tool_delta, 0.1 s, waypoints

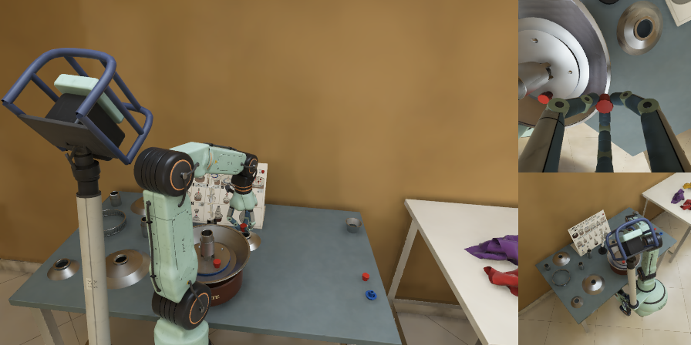R -29 705 921, 2 100 0, 98 -2 20, 19, tips 0 -18 146, 16 8 146, -15 9 146. Base. Camera 913, 2 47 88, 100 -4 0

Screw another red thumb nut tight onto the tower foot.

R492452478501500509485t500514493i483491489m519489489 B500500500
